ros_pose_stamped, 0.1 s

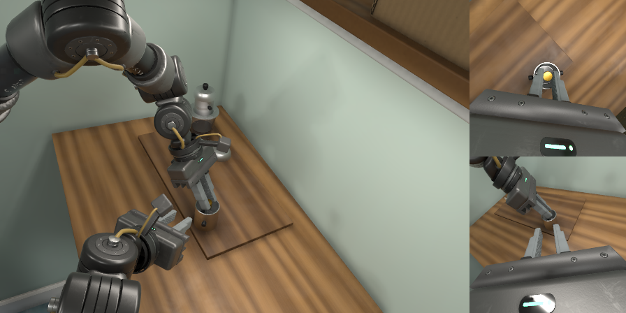R 494 215 160, 28 85 -46, 95 -31 0, 24. L 532 337 94, 43 -16 -89, -34 -94 1, 17. Camera 587 -217 710, -2 76 -65, 98 13 13
right_pose: {position: {x: 0.4940, y: 0.2148, z: 0.1595}, orientation: {x: -0.692, y: -0.500, z: -0.421, w: 0.307}}
right_gripper: {position: 0.0235}
left_pose: {position: {x: 0.5324, y: 0.3365, z: 0.0937}, orientation: {x: 0.957, y: -0.167, z: 0.233, w: 0.044}}
left_gripper: {position: 0.0172}

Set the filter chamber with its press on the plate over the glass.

right_pose: {position: {x: 0.4939, y: 0.2138, z: 0.1597}, orientation: {x: -0.692, y: -0.499, z: -0.421, w: 0.307}}
left_pose: {position: {x: 0.5331, y: 0.3368, z: 0.1255}, orientation: {x: 0.964, y: -0.117, z: 0.235, w: 0.032}}
left_gripper: {position: 0.0085}
